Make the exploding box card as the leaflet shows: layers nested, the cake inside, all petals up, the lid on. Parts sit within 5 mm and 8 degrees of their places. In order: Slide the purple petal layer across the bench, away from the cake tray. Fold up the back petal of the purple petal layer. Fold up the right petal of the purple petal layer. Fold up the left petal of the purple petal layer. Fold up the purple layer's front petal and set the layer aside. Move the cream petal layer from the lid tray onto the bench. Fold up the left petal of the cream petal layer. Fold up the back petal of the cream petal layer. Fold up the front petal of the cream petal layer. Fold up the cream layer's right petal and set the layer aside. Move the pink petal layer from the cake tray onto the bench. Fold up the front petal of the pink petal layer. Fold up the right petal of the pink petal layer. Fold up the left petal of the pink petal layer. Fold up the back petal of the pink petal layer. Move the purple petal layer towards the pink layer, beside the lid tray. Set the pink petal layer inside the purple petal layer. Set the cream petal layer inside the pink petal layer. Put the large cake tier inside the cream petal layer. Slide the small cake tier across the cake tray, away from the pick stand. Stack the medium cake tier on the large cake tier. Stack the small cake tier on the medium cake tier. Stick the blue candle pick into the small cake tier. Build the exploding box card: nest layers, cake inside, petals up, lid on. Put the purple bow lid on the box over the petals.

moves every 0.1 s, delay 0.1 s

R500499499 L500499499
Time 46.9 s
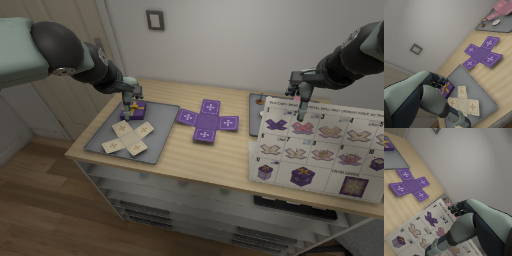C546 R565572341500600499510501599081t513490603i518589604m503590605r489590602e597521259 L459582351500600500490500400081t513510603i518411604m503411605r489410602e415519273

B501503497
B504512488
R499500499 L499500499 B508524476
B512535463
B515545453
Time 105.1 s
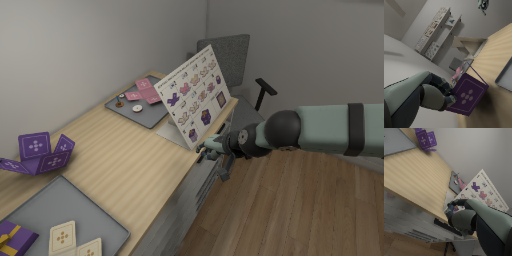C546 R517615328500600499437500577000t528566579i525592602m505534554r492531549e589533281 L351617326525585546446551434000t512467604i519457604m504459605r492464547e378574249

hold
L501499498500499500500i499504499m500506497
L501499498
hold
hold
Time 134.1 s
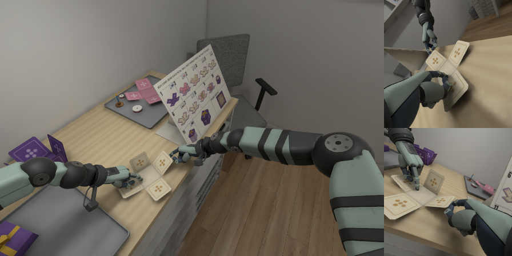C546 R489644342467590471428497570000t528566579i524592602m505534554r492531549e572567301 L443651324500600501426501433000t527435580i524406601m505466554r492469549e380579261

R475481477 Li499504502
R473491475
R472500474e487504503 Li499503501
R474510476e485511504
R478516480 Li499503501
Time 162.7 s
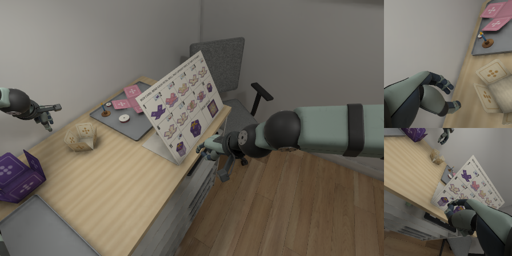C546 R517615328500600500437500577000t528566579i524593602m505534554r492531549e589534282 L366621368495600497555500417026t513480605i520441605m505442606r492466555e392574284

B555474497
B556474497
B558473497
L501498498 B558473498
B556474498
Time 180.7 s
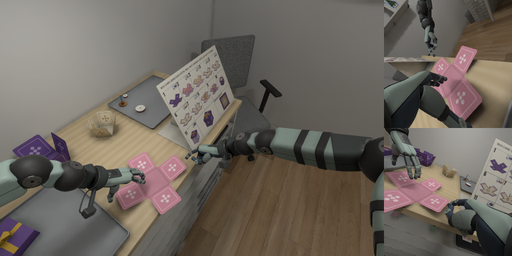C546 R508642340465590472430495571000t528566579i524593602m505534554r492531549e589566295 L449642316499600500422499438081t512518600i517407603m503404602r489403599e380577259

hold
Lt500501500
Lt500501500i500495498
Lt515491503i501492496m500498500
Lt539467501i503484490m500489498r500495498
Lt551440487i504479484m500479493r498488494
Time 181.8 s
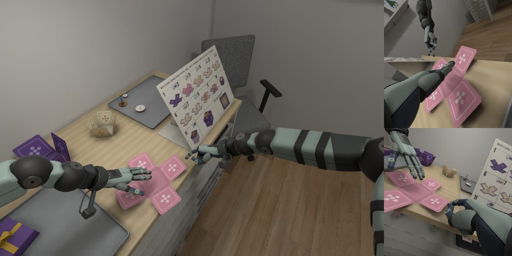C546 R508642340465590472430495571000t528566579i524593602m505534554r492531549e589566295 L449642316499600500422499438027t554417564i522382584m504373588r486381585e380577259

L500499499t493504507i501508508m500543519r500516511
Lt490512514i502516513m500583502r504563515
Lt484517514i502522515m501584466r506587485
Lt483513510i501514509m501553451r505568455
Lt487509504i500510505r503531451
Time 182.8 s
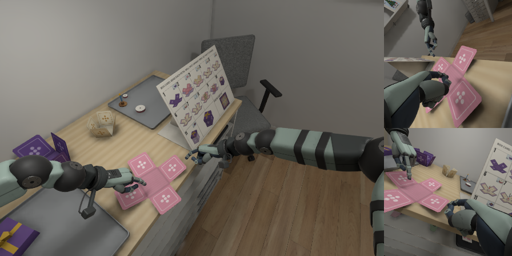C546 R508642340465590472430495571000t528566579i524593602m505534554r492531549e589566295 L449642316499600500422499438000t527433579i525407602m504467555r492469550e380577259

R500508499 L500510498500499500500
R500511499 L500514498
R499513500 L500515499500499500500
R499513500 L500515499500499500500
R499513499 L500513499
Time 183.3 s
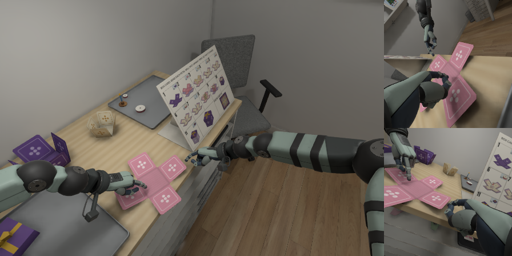C546 R507649340465590472430495571000t528566579i524593602m505534554r492531549e587570296 L449649316499600499423499437000t528435579i525407602m504466554r492469550e380579259

R498511499500500500500 L501509499
R497509497 L501504499501499500500i500499499
R496505495e496506502
R495500495e498503501
R495495495e500500500 Li499502501
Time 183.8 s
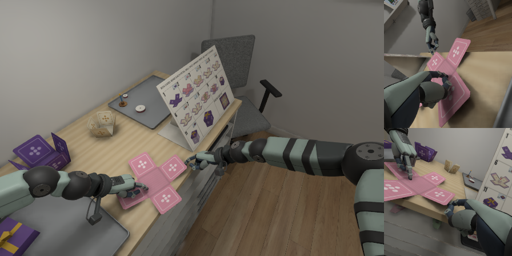C546 R505653339465590472430495571000t528566579i524593602m505534554r492531549e586573297 L449652316500600501423501436000t528435579i525406601m504466554r492469550e380579260

R495489495 Li499503501
R495483494
R491476491 Li499504501
R486471487
R480472483
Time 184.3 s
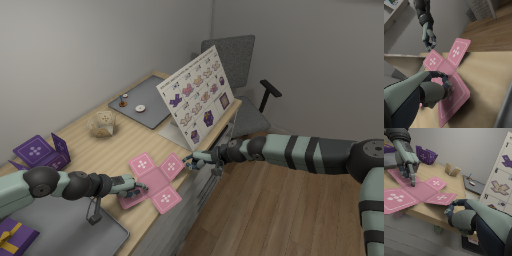C546 R501645336465590472430495571000t528566579i524592602m505534554r492531549e586567296 L449651316500600501423501436000t528435579i524407601m504466554r492469550e380579259

R475476479 Li499504502
R472484476
R470491475
R469501475e482502507
R470510476e479511509 Li499504502
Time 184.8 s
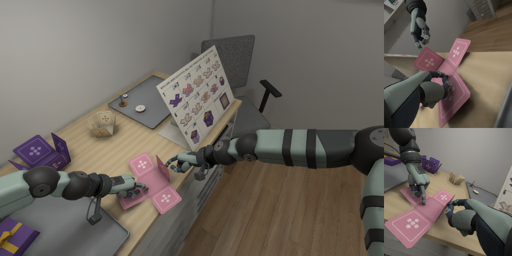C546 R486636324465590472430495571000t528566579i524592602m505534554r492531549e579562298 L449651316500600501423501436000t528435579i524407602m504466554r492469550e380579260

R475518479
R481520483500499500500
R488520489 L500500498499500501500
R493518493500500500500 L499497498
R497516496 L496492496i499503501
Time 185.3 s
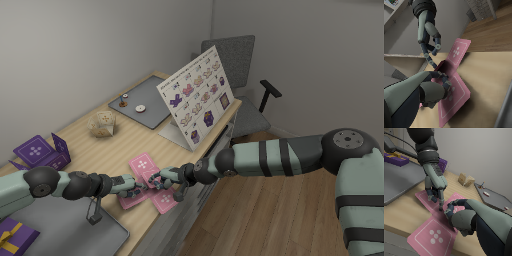C546 R477645316466590472430496571000t528566579i524592602m505534554r492531549e572569301 L449651316501600500423501436000t528435579i524407602m504466554r492469550e380579260

R499513497 L492485492
R500510498 L485476486i500502500
R501506498 L479470481i501499499
L481472482i501497499
L487479487
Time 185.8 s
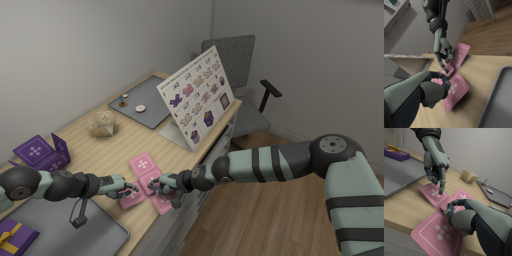C546 R476651315466590472430496571000t528566579i524593602m505534554r492531549e571572302 L441640310500600500423500436000t528435579i524410603m504466554r492469550e378574246

L494488494
hold
hold
Ri500499501
R501499499
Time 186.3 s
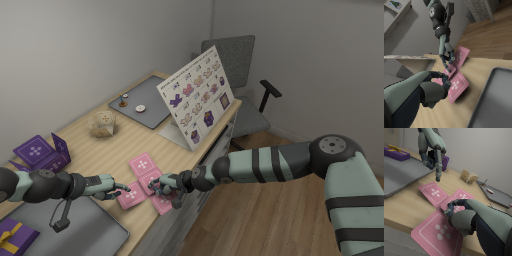C546 R476651315466590472430496571000t528566579i525593602m505534554r492531549e571572302 L440637308500600500423500436000t528435579i524408602m504466554r492469550e377574243

R504493502i499499501
R509487505i499500500
R516481510i499500500
R523480515 L501499499
R528484520
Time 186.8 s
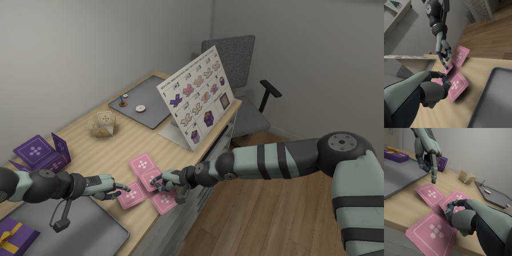C546 R481645319466590472430496571000t528566579i524592602m505534554r492531549e576567300 L440637308500600500423500436000t528435579i524408602m504466554r492469550e377574243

R530488521 L500499500
R525481517e519492492 L499499505499500499500
R517471511e514486492 L498499512497501497500
R505467502 L497498522495502496500
R494471494501500500500 L495498530494503494500
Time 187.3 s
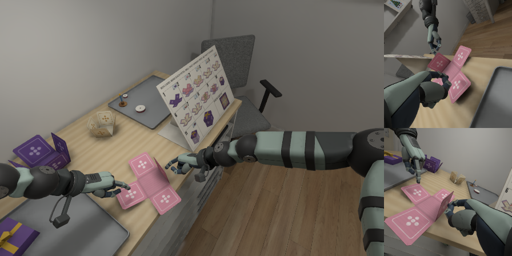C546 R492633328466590472430495571000t528566579i524592602m505534554r492531549e584560296 L438636313503600496422500437000t528435579i524408602m504466554r492469550e377574248

R483487486 L494498534493503493500
R479503483 L493498535493503494500
R485514487 L494498535493503494500
R497517495 L495498535493503494500
R510513505 L495498535493503494500e518507542
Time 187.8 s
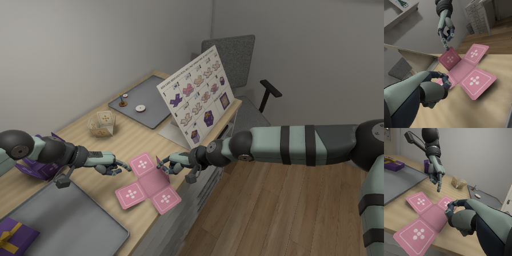C546 R485633322466590472430495571000t528566579i524592602m505534554r492531549e580560298 L435636329514598484419502441000t528435579i524408602m504466554r492469550e383577267

R518505512 L495497535493503494500e523507544
R520501514 L494499534493503493500
R518500511 L494500533493503493500
R512499506 L495503530493502494500
R505497502 L497505526494502496500e549487547
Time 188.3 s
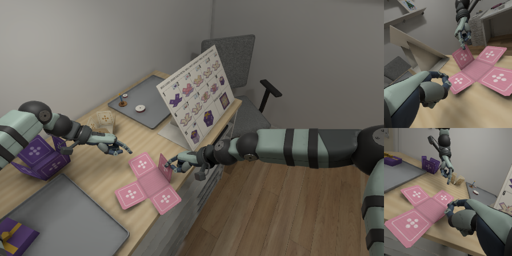C546 R492635328466590473430495571000t528566579i524592602m505534554r492531549e584561296 L432636347525592470416505446000t528435579i524408602m504466554r492469550e397577290

R500491498 L498513516497501498500e535494530
R496484493501501498500 L500520505e517507512
R489483484505503492500 L501524495e505516503
R482486477510505485500i501500500 L502519494e502513501
R479492472513506480500 L501511496
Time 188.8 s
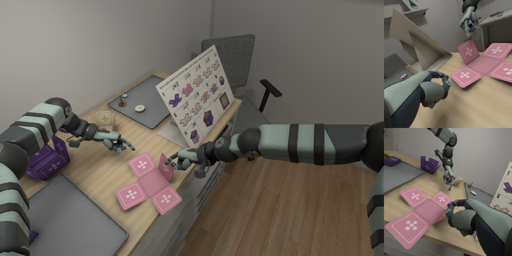C546 R489630323475595480432497574000t528566579i524592602m505534554r492531549e578551295 L431645352527590466415505447000t528435579i524408602m504466554r492469550e405580298

R480496472514506479500
R485506476513505483500
R490517483509504488500
R496530491504502494500e469515507
R499536497e484526511
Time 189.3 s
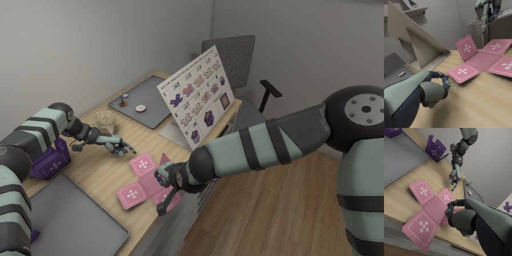C546 R483634314499600499438500578000t528566579i525592602m505534554r492531549e553543296 L432647352527590466415505447000t528435579i524408602m504466554r492469550e406580298

R501533499e492526510
R501523500e495519507
R501512498501500500500e497511504
hold
L501499497
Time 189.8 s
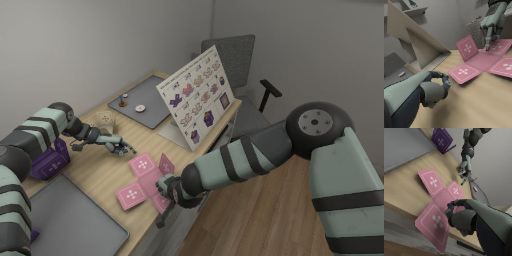C546 R483647314500600500438500578000t528566579i525592602m505534554r492531549e550551298 L432647352527590466415505447000t528435579i524408602m504466554r492469550e406580298

hold
R501499500
hold
L502499497
hold
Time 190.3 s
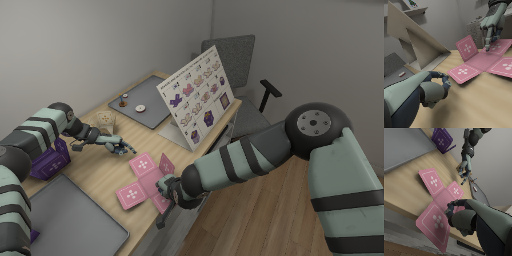C546 R483647314500600500438500578000t528566579i525592602m505534554r492531549e550551298 L432647352527590466415505447000t528435579i524408602m504466554r492469550e406580297

hold
hold
R501502499 L502500498
R501505499 L501502498
R502509499500499500500 L501504498
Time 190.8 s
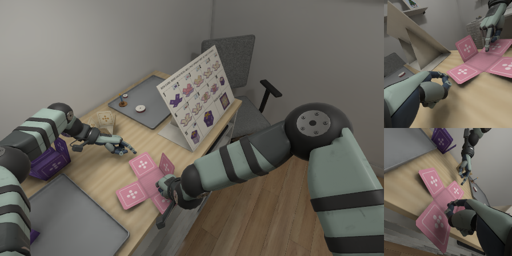C546 R483648314500600500438500579000t528566579i525592602m505534554r492531549e550552298 L432647352527590466416505447000t528435579i524408602m504466554r492469550e405581297

R502511500 L501506498
R502510500500499500500 L501507498
R501507499 L501508498
R501503499i500501499 L502507498
L503506497
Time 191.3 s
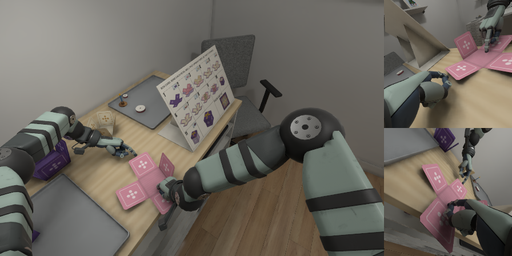C546 R483652314499600500437500578000t528566579i525593602m505534554r492531549e550555300 L432651352527590466415505447000t528435579i524408602m504466554r492469550e406583298

R501501499499500499500 L504504495
Ri499499500 L505502494
Ri499498501 L505499493
L505495493
L506488492
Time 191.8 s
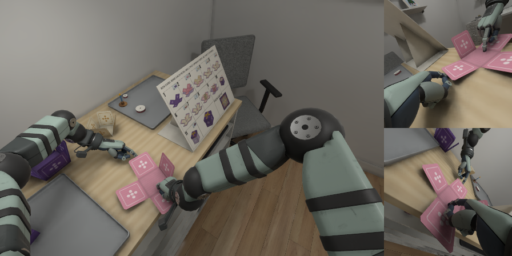C546 R483652314499600499437500578000t528566579i524593601m505534554r492531549e550555300 L434652349527590466415505447000t528435579i524408602m504466554r492469550e403584295

Ri500498501 L506482491
L509476488
Ri500497501 L513472483
L517472478
Ri499497501 L520476473
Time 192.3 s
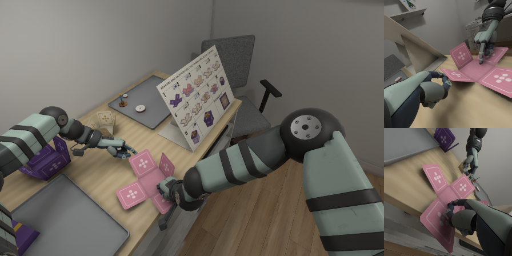C546 R483652314499600500437500578000t528566579i524593602m505534554r492531549e550555300 L439640343527590466416505447000t528435579i524408602m504466554r492469550e394581286

L523483470
L525491468
L526501467e489508480
L525510468e491509484
L521517474
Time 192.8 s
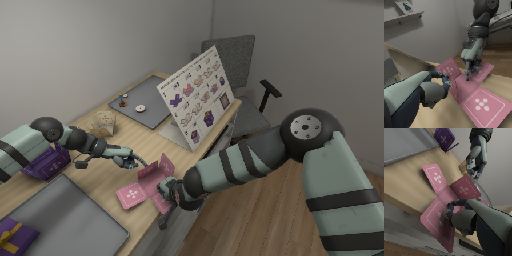C546 R483651315499600500437500578000t528566579i524593602m505534554r492531549e550555300 L452638328527590466416505446000t528435579i524408602m504466554r492469550e386582275

L516520480
R502500499 L511520486
R502497498 L507519491
R504492495i500497502 L504516495
R507485491 L503513497
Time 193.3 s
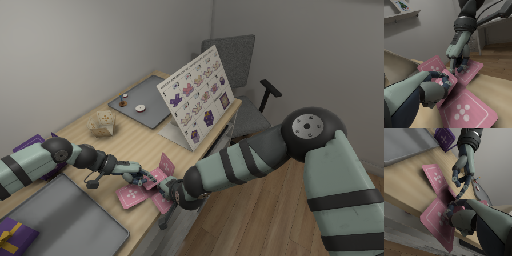C546 R484650314500600499437501578000t528566579i524590603m505534554r492531549e551553299 L457647321527590466416505446000t528435579i524407602m504466554r492469550e386585273

R513476483 L502510497
R518470476i500501499 L501506498
R517472478i500502498 L501502498
R512479484
R506489492
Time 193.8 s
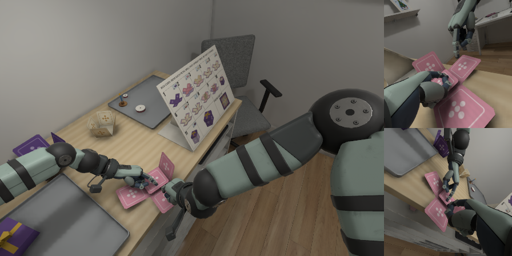C546 R491637305500600499437501578000t528566579i524591602m505534554r492531549e556541295 L457650321527590466416505447000t528435579i524407602m504466554r492469550e386586273

R502496497i500501500
hold
Li499500500
R502500499501499500500 L500498499
R504502497501496501500 L498493503500500500500
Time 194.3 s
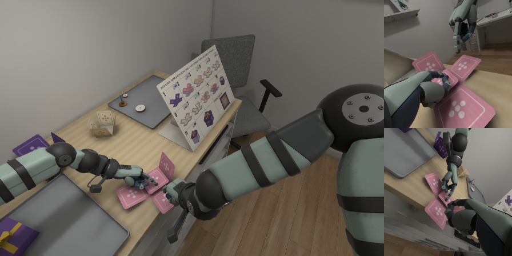C546 R491637305500600499437501577000t528566579i524592602m505534554r492531549e557540294 L457650321527590466416505447000t528435579i524407602m504466554r492469550e386586273

R508505495502492501500 L496487507
R514510493504486502500e532519507 L491481515i500501500
R519513492506482503500e546527506 L485479521
R521515491506480503500e553532502 L481484526
R520514491506479503500 L480489527
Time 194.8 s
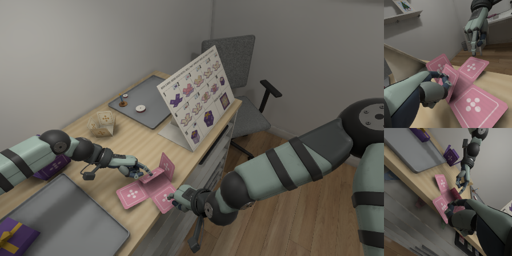C546 R498642302495600506420493559000t528566579i524592602m505534554r492531549e574550296 L451643330528590466416506447000t528435579i524408602m504466554r492469550e387583276

R515511492505482502500 L481481523
R511508494504488502500 L487470516
R505504496502494501500 L496467504
L505471492
L513486481
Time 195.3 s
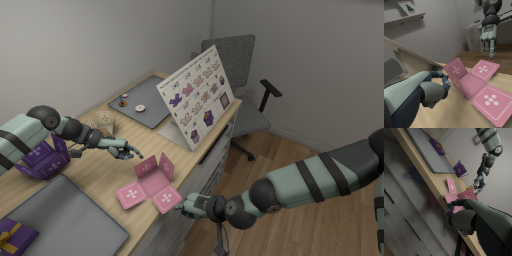C546 R502646300491599510411487543000t528566579i524592602m505534554r492531549e586559295 L445630335528590466416506447000t528435579i524408602m504466554r492469550e389578279

R501499499 L518502477
L513514484
L504517495e501510500
L494512507
L488506516
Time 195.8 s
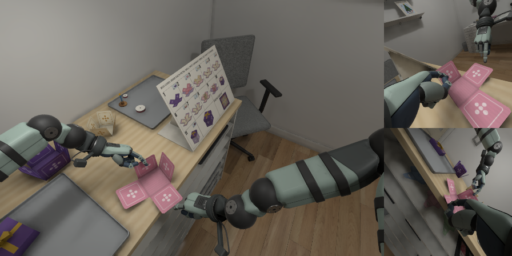C546 R502646300491599510411488543000t528566579i524592602m505534554r492531549e587559295 L449635331527590466416505447000t528435579i524408602m504466554r492469550e387581277

L486501518
L489500515
L493499509
L497497503501500500500
L501490497501500501500
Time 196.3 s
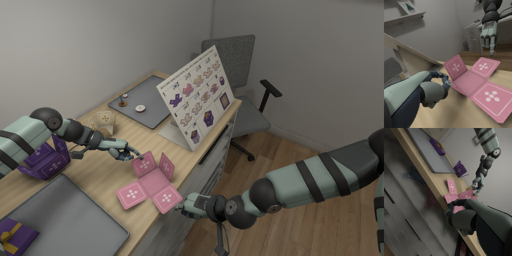C546 R502646300491599510411488543000t528566579i524592602m505534554r492531549e587559294 L444635338528590466416506447000t528435579i524408602m504466554r492469550e390581281

L503483492503499502500
L502483485507497507500
L500487478513494512500
L500491473517493516500
L500496472519492517500
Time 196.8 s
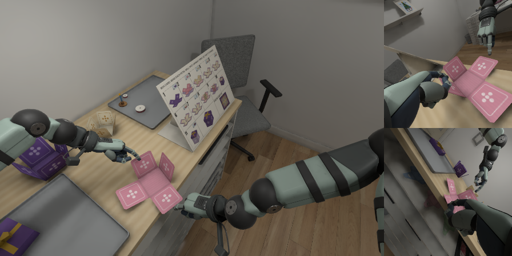C546 R503646300491599510411488543000t528566579i524592602m505534554r492531549e587559295 L444629330515597483419502442000t528435579i524408602m504466554r492469550e383577269

L500506477516494514500
L500517483511496510500
L500530491505498505500
L501536497
L501533499
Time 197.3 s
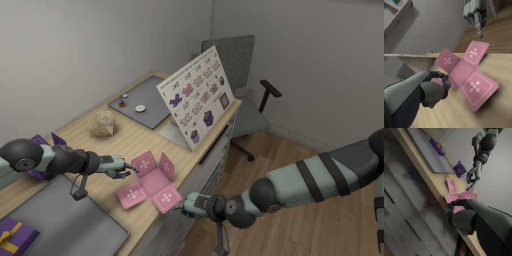C546 R502646300491599510411488543000t528566579i524592602m505534554r492531549e587559295 L443640324500600500423499436000t528435579i524408602m504466554r492469550e380577260

L501523499
L501512498
hold
hold
hold
hold
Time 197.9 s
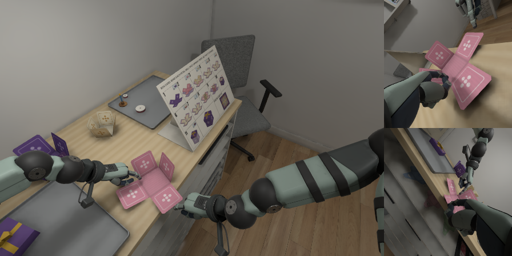C546 R502646300491599510411488543000t528566579i524592602m505534554r492531549e587559295 L443646324500600500423500436000t528435579i524408602m504466554r492469550e380578261

L501499500
L500499501
hold
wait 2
R501501499 L501501499
R501502499 L501504499
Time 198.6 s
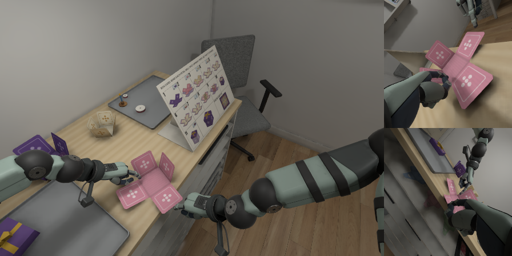C546 R503646300491599510411488543000t528566579i524592602m505534554r492531549e587559295 L443646325500600500423500436000t528435579i524408602m504466554r492469550e380578261

R501504499 L501509499
R501506499 L501511498
R501508499 L501510498
R501509499 L501507499
R500508499500499500500
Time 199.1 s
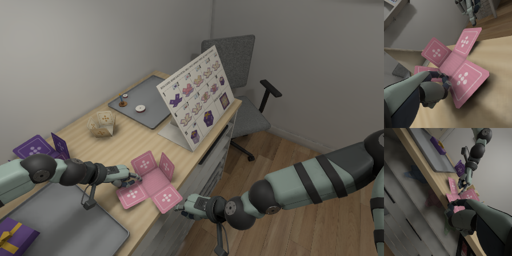C546 R503649300491599510411488543000t528566579i524592602m505534554r492531549e587562296 L443651324500600500423500436000t528435579i524408602m504466554r492469550e380579262

R499507500
R498505502
R497503504
R496499505500501500500
R496495504500502500500
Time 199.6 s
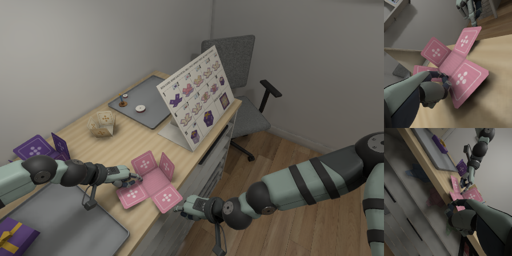C546 R501652302491599510410488543000t528566579i524592602m505534554r492531549e585564297 L443651325500600500423500436000t528435579i524407602m504466554r492469550e380580262

R495489503500505501500
R493483503500509501500
R489477505499514502500 Li501501501
R485473507499517502500i500502499
R479472511499520502500 Li501502501
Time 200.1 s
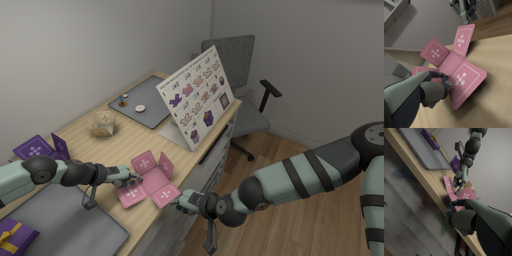C546 R497644304491599510418487556000t528566579i524591602m505534554r492531549e576554298 L443651325500600500423500436000t528435579i524406602m504466554r492469550e380580262

R475476516498520502500e453473500
R473484522498516502500e461487501
R474492526499511502500 L501501498
R476501528500506501500i500499500
R478510528 L501501498500500501500i500503501
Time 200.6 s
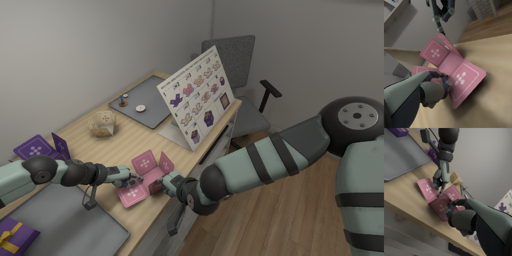C546 R484636315491599510436486576000t528566579i524593602m505534554r492531549e558548298 L443651325500600500423500436000t528435579i524406601m504466554r492469550e381580262

R481517524 Li500503501
R486520518 Li500504501
R491520511i500501500 L500499498
R495518506 L500497497
R497515503i500499501 L497491495
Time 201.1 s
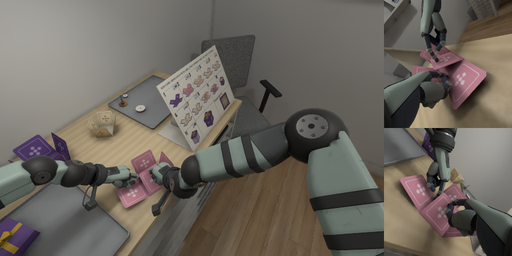C546 R476645325491599510437487576000t528566579i524592602m505534554r492531549e551557300 L443651324500600500423500436000t528435579i524408602m504466554r492469550e381579261

R499513501i500500501 L493485492
R500510500 L485476486
R501506499 L479470482i500498500
R501502499 L481472483
Ri500499500 L487479487
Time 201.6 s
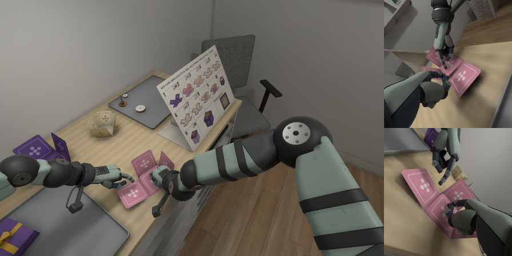C546 R475651326491599510437486576000t528566579i524593602m505534554r492531549e550561301 L436641319500600501423500436000t528435579i524409602m504466554r492469550e378575249

L494488493
hold
Ri501500499 L500499500
hold
R501499498
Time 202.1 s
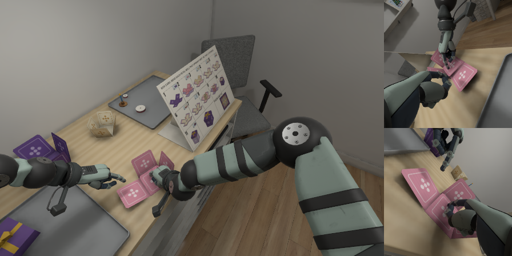C546 R475651326491599510437486576000t528566579i524592602m505534554r492531549e550561301 L433637316500600500423500436000t528435579i524408602m504466554r492469550e378574247

R504494496500499500500 L499502496501503499500
R509487493500498500500 L497505493502507498500
R515482487500498500500i499500501e517487498 L493509489504513497500
R519481480500498500500 L491513487505517497500
R523486475 L489515486505519496500
